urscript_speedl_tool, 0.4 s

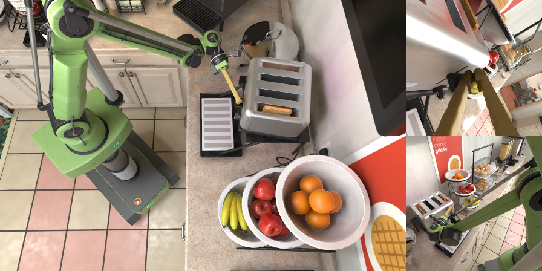R 136 913 513, 42 24 -88, -26 -90 -36, 0. Camera 2175, 0 93 37, 100 0 0

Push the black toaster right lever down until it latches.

speedl(in_tool([-0.024, -0.061, 0.019, 0.00, 0.00, 0.00]), a=5)
rq_move(255)
